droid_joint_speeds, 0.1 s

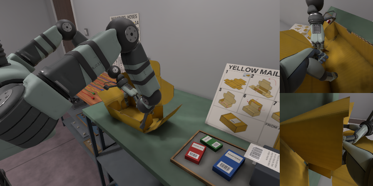R joints 121 -3 -5 107 -46 29 -105, 558 -84 896, 72 -4 -70, 8 100 3, 0, tips 20 38 103, 14 45 104, 5 38 53, -8 36 47. L joints 125 6 17 96 -18 -12 -62, 517 27 911, 4 -2 -100, -32 95 -3, 51, tips 13 -8 104, 18 -71 105, 3 -71 105, -10 -72 102. Torso joints 727. Base. Camera 79 -575 1317, 58 70 -41, 75 -66 -6

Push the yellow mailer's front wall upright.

[0.00, 0.00, 0.00, 0.01, 0.00, 0.00, -0.01, 1.00, 0.000, 0.000, 0.000, 0.000, 0.000, 0.000, 0.000, 0.000, 0.000, 0.000, 0.000, 0.000, -0.31, -0.05, -0.05, -0.11, -0.05, 0.19, -0.12, 0.37, 0.000, 0.000, 0.000, 0.000, 0.000, 0.000, 0.000, 0.000, 0.000, 0.000, 0.000, 0.000, 0.000, 0.000, 0.000, 0.00]
